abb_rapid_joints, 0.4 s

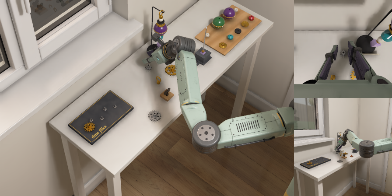R joints -70 80 78 103 125 73 -44, 858 205 66, 65 14 -74, 21 -98 0, 29. Torso joints 600. Camera -230 1038 1541, 49 -37 -79, -59 -80 1
MoveAbsJ [-70.0,80.4,77.7,103.2,125.4,72.9,-44.2], vmax, fine, tool0;
g_MoveTo 29.1;
Set_torso [600.2];

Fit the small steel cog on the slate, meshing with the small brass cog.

MoveAbsJ [-70.1,79.8,78.2,103.4,125.9,72.5,-44.4], vmax, fine, tool0;
